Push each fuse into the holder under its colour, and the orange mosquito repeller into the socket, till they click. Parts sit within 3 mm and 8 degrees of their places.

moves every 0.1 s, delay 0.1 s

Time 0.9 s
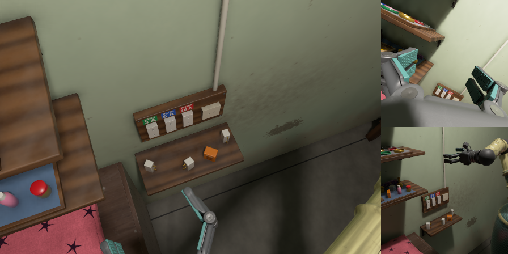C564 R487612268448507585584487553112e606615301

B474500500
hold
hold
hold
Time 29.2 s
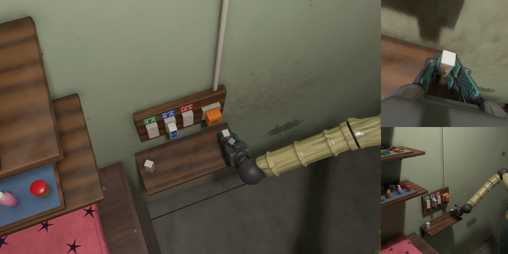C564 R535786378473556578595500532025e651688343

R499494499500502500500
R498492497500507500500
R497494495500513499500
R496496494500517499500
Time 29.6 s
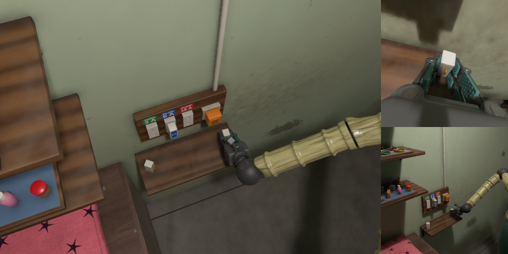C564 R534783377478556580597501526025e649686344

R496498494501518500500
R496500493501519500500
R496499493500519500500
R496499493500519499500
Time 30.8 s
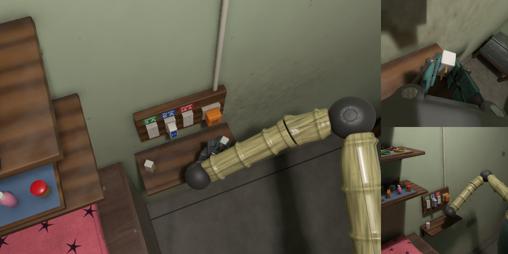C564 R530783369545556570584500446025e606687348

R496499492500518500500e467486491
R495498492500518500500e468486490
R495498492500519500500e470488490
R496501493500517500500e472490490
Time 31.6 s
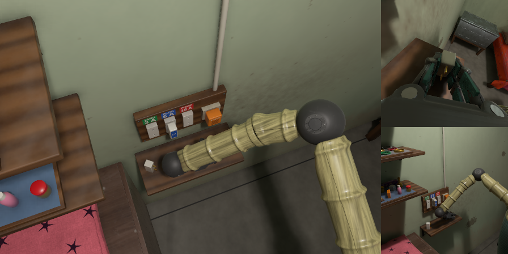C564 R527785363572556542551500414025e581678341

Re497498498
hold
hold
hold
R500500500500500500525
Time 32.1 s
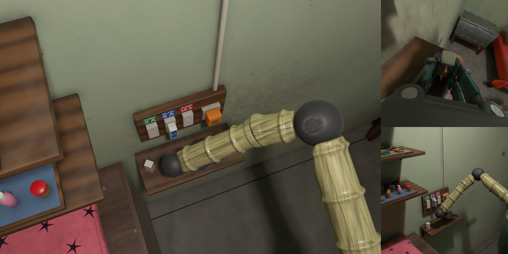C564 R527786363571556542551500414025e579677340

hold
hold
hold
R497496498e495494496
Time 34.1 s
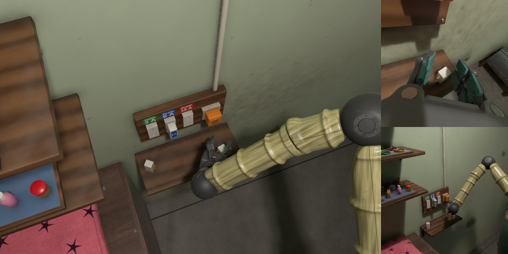C564 R527767362524556579596500471050e597649328

R506497503500480500500
R506497502500481500500
R506497502500481500500
R507498502500480500500
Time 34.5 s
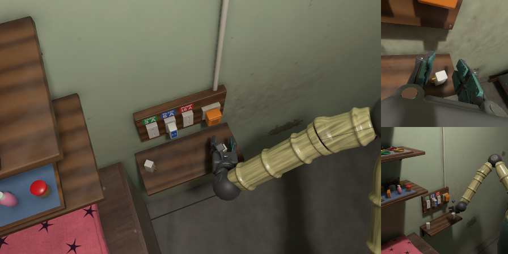C564 R529766363500556583600500500050e612647328

R507498502500480500500
R506498501500481500500
R506498501500481501500e546506497
R506498502500480501500e548508496
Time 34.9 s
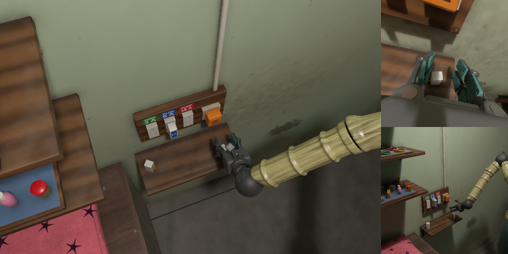C564 R532765364476556579596500529050e631649327

R507499501500480500500e549511495
R507499502500481500500
R506499502500481500500
R506499502500480500500
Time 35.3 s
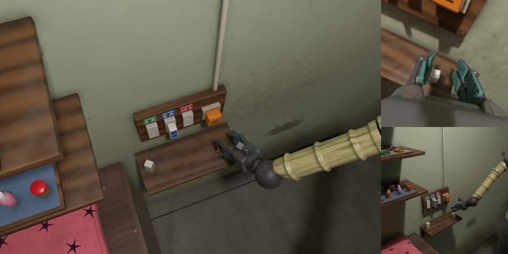C564 R535765365454556569583500555050e651653325

R506499501500480500500
R507500501500481500500
R506500501500481500500
R506500501499480500500
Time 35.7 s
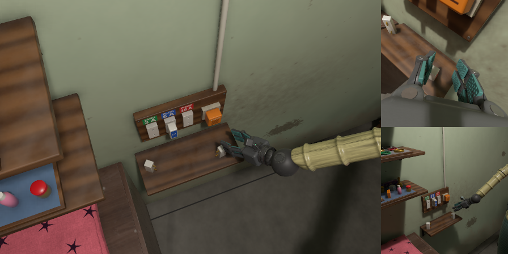C564 R538765365436556553564500577050e669659322

R507501501499480500500
R507501501500481500500
R506502501500481500500
R506503501500480500500
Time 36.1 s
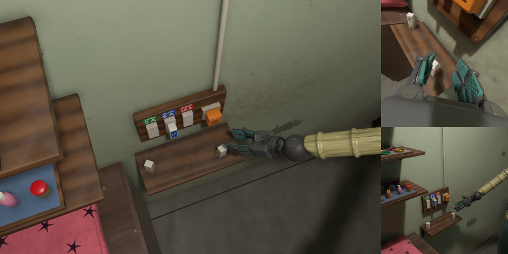C564 R541765366424556532539500592050e680665319

R507504501500480500500
R507504501500481500500
R506504501500481500500e510523506
R505504500500483500500e508523507
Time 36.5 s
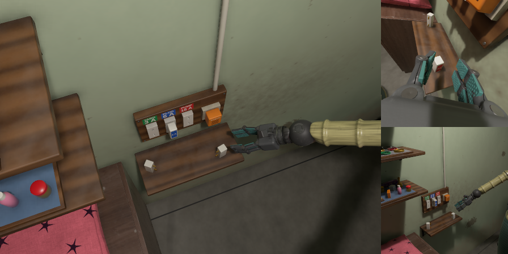C564 R544766366418556509511500599050e685672319

R505503501499488500500e503515505
R503501500499493500500e500507503
R500500499500496500500
hold
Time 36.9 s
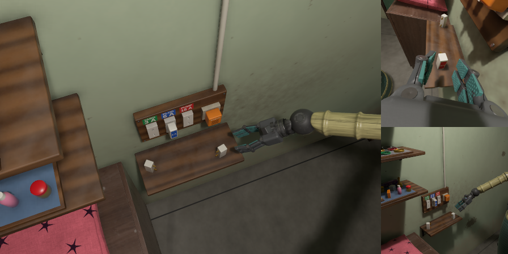C564 R546768367417556493492501600050e687679321

hold
hold
hold
R497502500500497500500
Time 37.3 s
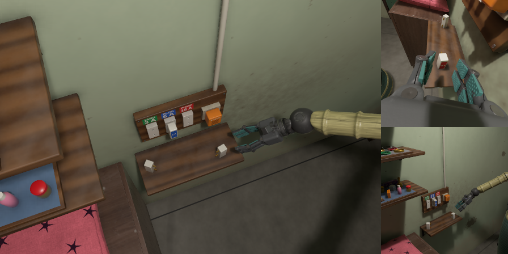C564 R546768367417556492490500600050e687679322

R495506501500493500500
R492511503501489500500
R490514504501485500500
R488516503500483500500
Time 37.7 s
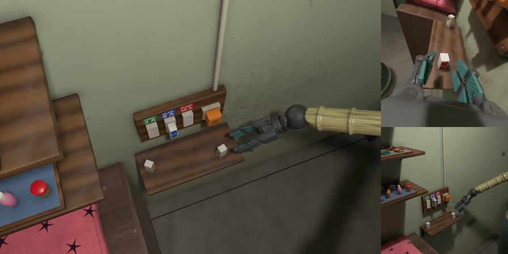C564 R543771367419556482478500597050e684682325

R487516502500483500500
R487516501500484500500
R488516499500487500500
R489516497500492500500
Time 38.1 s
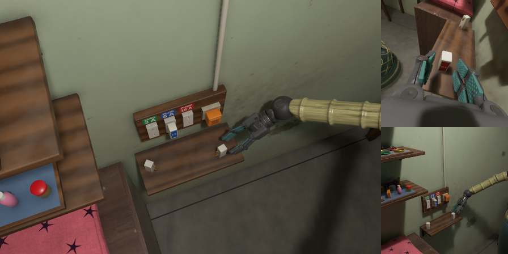C564 R538779368426556462454500589050e672686334

R490514496500496500500
R493510496
R496507497
R498503498
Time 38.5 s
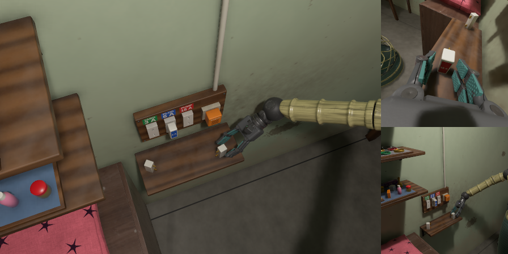C564 R535784367429556458449500586050e664689339

hold
hold
hold
R499500499500500500460
R499500499500500500460
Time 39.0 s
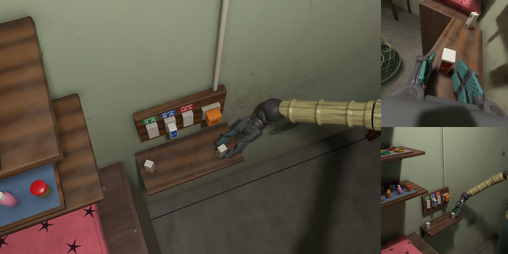C564 R534785367428556458450500586050e664689339

R500500500501500500460
R500499500501500500468
hold
hold
R499496499500501500500
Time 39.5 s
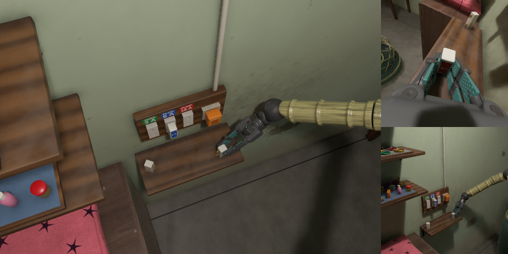C564 R534785367428556458449500586025e664689339

R498491498500503500500
R495486497500508500500e510496494
R491482496500513500500
R489481495500517501500
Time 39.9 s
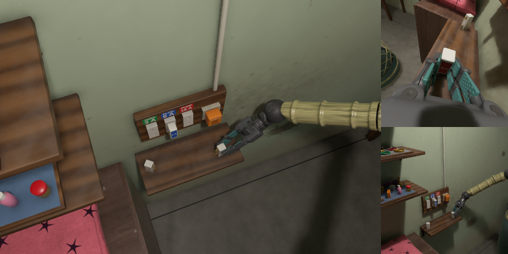C564 R533781366425556464457500590025e666688338

R488481495500519501500
R488482494500520500500
R487481494500520500500
R487481494500520500500
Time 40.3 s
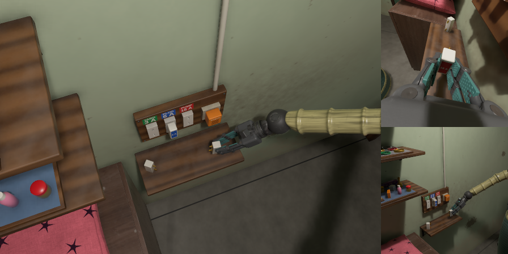C564 R528773364418556487484500599025e671681333

R488482495500519500500
R488482495500519500500
R488483494500520500500
R487482494500520500500
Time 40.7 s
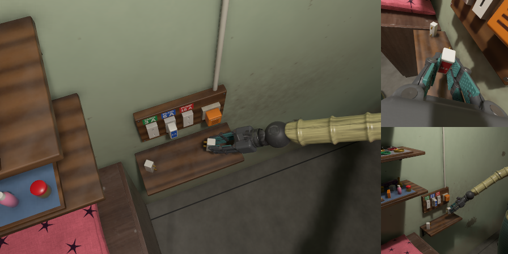C564 R522765362418556511513500599025e669671329

R488482494500519500500
R488482495500519500500
R488482494500520500500e470469492
R488482494501520500500e465467491
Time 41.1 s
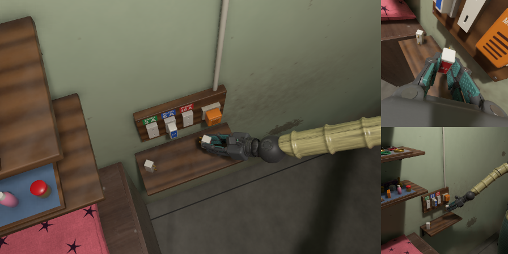C564 R518758360424556534541500591025e661659326

R488482494501520500500
R488482494500519500500
R488482494500519500500
R488482494500520500500
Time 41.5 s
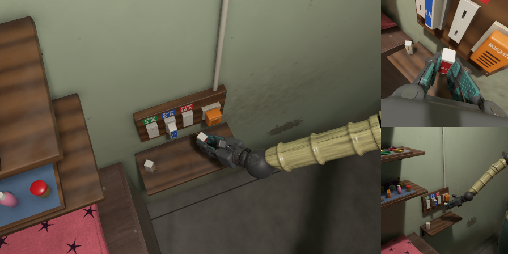C564 R513751358437556555566500575025e645646322

R488482494500520500500
R487481494500520500500e450469477
R488481494500520500500e450470475
R488483495500518500500e455477477
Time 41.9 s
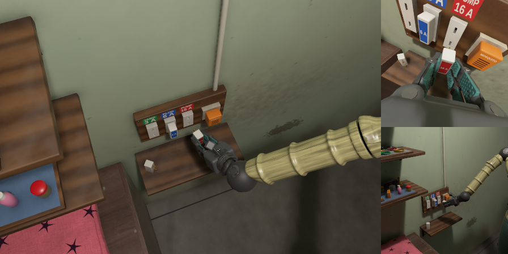C564 R508743356456555571585500552025e626633314

R489487498500515500500
R491491504500510500500
R494495508
R496498510501501500500
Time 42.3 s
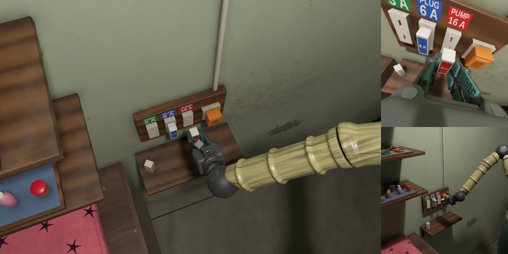C564 R504738356471556578594500535025e611625306

R497500508
R497500505
hold
hold
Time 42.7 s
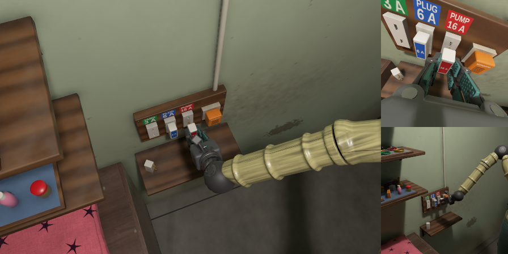C564 R503738359471555578594500535025e609626307

hold
hold
hold
R500500501499500500500
R500500504
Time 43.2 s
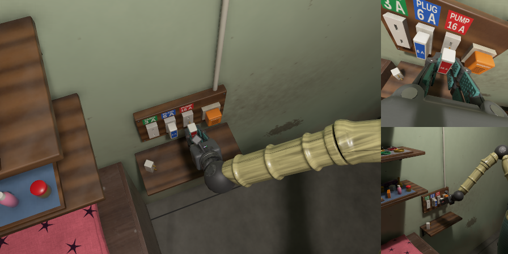C564 R503738359471555578594500535025e609626307

R499500506
R498500506
R497500507
R497499509
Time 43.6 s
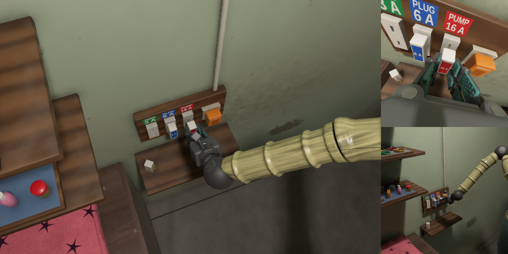C564 R502738361471556578594500535025e610627308

R497499508
R498500506500500500500
R499500505
R499500503500500500500
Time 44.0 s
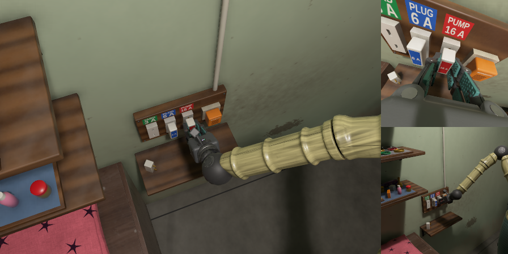C564 R502738364471556577594500535025e609627309

R499500503
hold
hold
R498500508
R496500512
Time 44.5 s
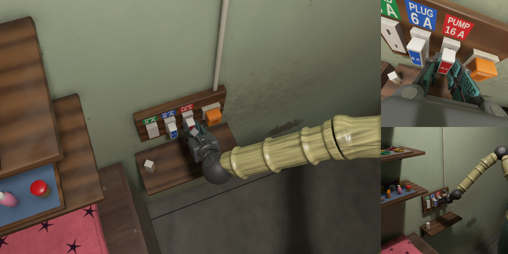C564 R501738364471557577594500535025e609627309

R495500514
R495500514
R495500515
R495500514
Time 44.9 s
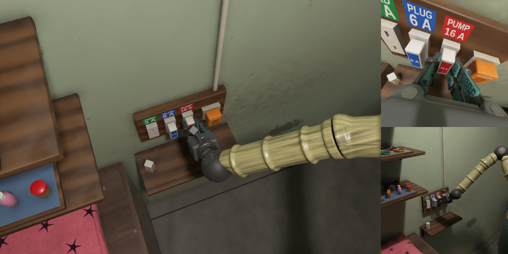C564 R501738365471557577594500535025e609628310

R497500510
R498500507
R499500503e498499499
R500500500
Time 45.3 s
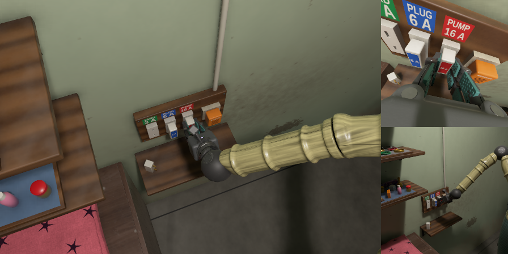C564 R501738365471557577594500535025e609628309

R501500499
R501500498
R501500498
hold
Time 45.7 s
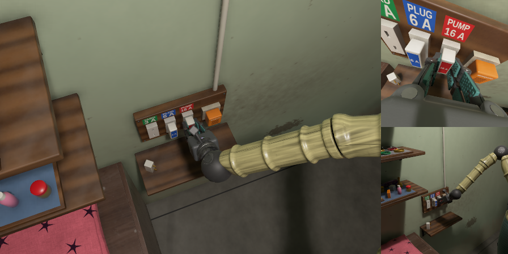C564 R501738365471557577594500535025e609627309

R501500498
hold
hold
R501500498500500500525
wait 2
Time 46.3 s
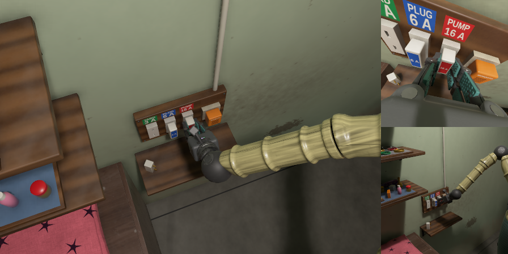C564 R501738365471556577593500536027e609627309

hold
R501500496
R504499489
R504500480500498500500
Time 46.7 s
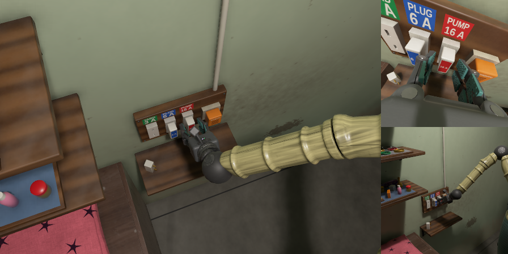C564 R502738364471556577594500535050e609627309

R501504473500495500500
R495511473500490500500
R487518476500485500500
R482523480500482500500
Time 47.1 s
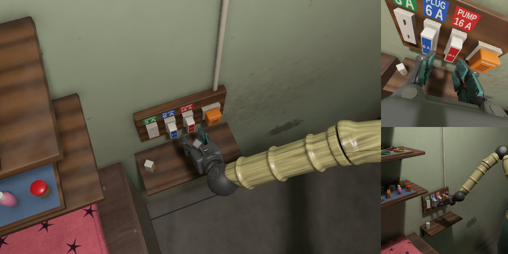C564 R502740354465556575590500543050e612627309

R479525484500480500500
R478525486500480500500e503524524
R477524489500480500500e502526524
R476523491500480501500e503529526
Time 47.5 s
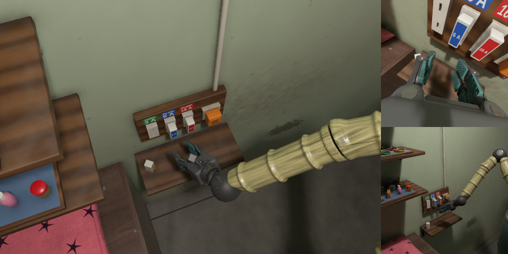C564 R494750347446556563576500566050e612636318

R476524492500480501500e503531527
R476525495500480500500e503533527
R474524498500480500500e502535526
R477520500500483500500
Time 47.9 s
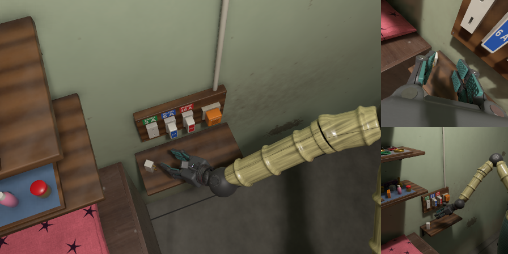C564 R483760343430556545554500584050e612648328

R483515502500487501500
R489509502500492501500
R495504501500496500500
R498501500500498500500
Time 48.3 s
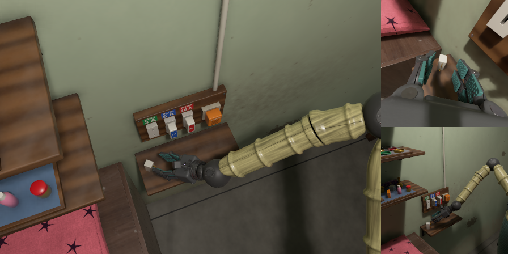C564 R476767344423556531537500593050e612658335

hold
hold
hold
hold
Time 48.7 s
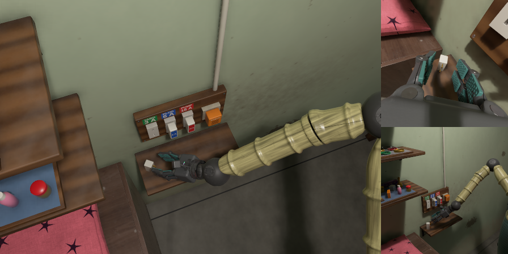C564 R475767344422556529535500594050e613659336

hold
hold
R494509502
R488519504500499500500
R482529507
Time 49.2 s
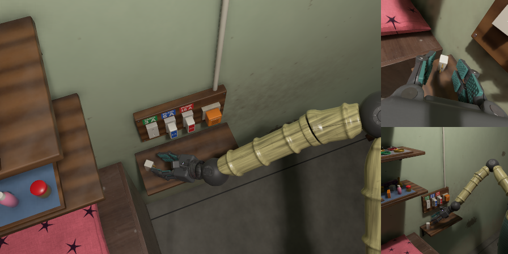C564 R473770344422556529535500594050e611660337

R480532508500499500500
R482529506
R486522504e482518507
R491514503e488511504
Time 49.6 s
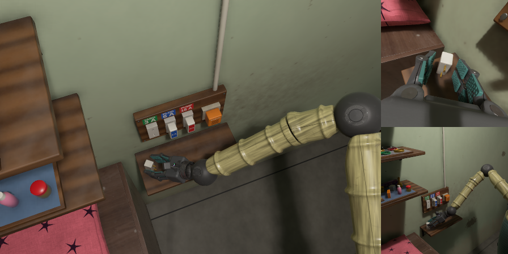C564 R466783347422556528534500594050e603672342

R494507502e494508503
R498504501
R499501500
hold
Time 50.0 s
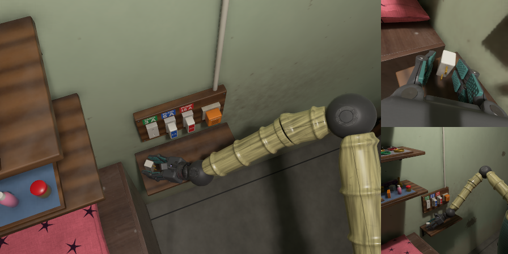C564 R464786348422556528534500594050e600676344

hold
R500500500
hold
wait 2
R500500500500500500460
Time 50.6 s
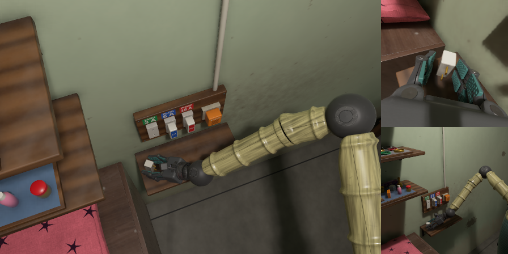C564 R463786348422556528534500594050e599676344

R500500500500500500460
R500499500500500500460
R500499500500500500468
hold
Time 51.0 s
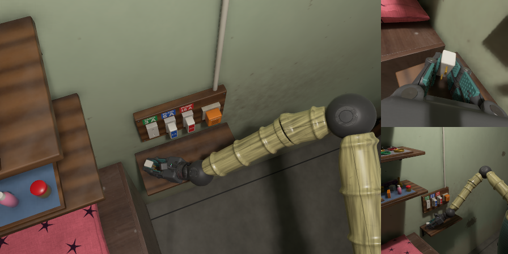C564 R463786348422556528534500594025e600676344

hold
R502498499500499500500
R506494500500497500500
R516492501500493500500
R529494502500486500500
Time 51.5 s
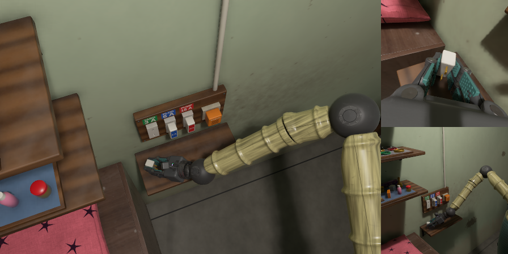C564 R465784348421556526531500595025e602675344

R539497502499482500500
R543499503499480500500
R542499503500480500500
R542499503500480500500
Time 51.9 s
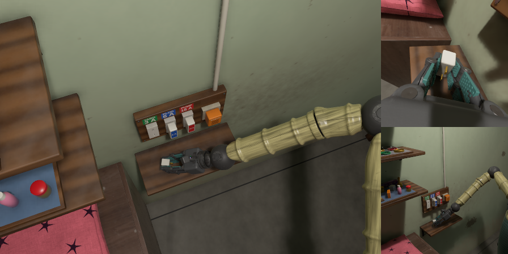C564 R482783349417556505506500600025e625681346

R543500503499480500500
R544500503499479500500
R543500503500479500500e544525495
R542499503500479500500e539522494
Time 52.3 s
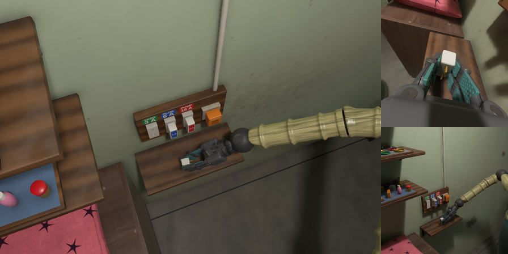C564 R500783351419556480476500597025e648690345

R540501502500481500500e529519495
R534504502500484500500e521515496
R524507501500488499500
R511508500
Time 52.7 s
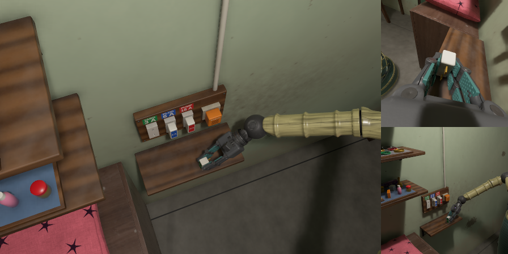C564 R516784352427556461453500588025e661699343

R502506500500498500500
hold
hold
R499501499500500499525
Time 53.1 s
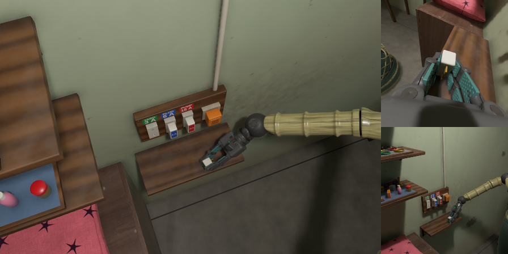C564 R518786352428556458450500586025e662701343

hold
hold
hold
R501498500
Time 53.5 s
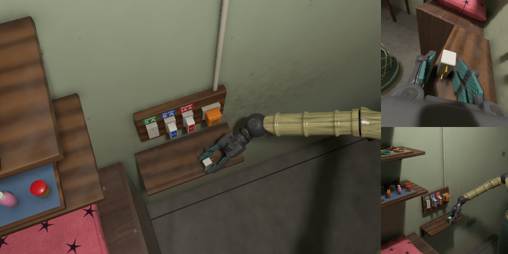C564 R517786352429556458450500586050e661700343

R505492502
R509485505
R514476508500501500500
R516472510500503500500
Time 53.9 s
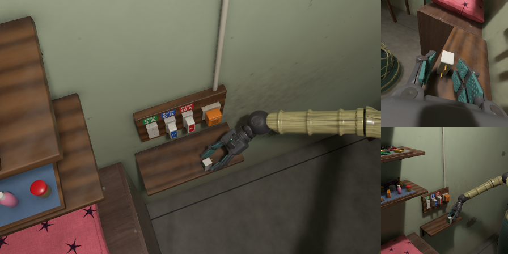C564 R520782354428556458450500587050e664699342

R510476505500509500500e522495488
R502484500500514500500e521493488
R496489496500517500500
R494491495500519500500
